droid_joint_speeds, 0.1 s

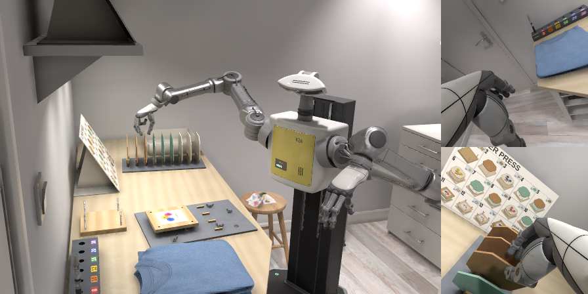R joints 77 135 -91 109 95 -44 23, 348 -761 178, 0 0 -100, 87 -49 0, 21, tips 15 32 134, 25 69 136, 7 69 135, -11 44 72. L joints 11 84 22 130 82 -91 40, 489 463 230, 0 0 -100, -100 0 0, 104, tips 9 10 133, 25 -112 135, 7 -113 135, -11 -113 131. Torso joints 575. Base. Camera 1482 1065 772, -64 -71 -30, -75 66 2

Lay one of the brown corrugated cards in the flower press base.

[-0.06, -0.03, -0.14, 0.05, -0.13, 0.20, 0.04, 0.90, 0.005, 0.010, 0.000, 0.000, -0.014, 0.000, 0.000, -0.013, 0.000, 0.000, 0.000, 0.000, -0.01, -0.01, 0.01, 0.00, 0.00, 0.00, -0.01, 0.00, 0.000, 0.000, 0.000, 0.000, 0.000, 0.000, 0.000, 0.000, 0.000, 0.000, 0.000, 0.000, 0.001, 0.000, 0.000, 0.00]
